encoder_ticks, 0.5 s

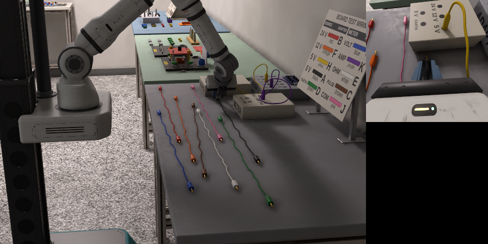R joints 0 43 105 64 53 40, 589 164 24, 1 72 -70, 100 0 1, 20. Torso joints 462. Base. Camera 218 -1826 590, 11 94 -32, 99 -12 -1
2043,2542,3245,2774,2652,2505,20,462,0,0,2048

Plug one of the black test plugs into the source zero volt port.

2044,2553,3244,2781,2647,2492,0,462,0,0,2048
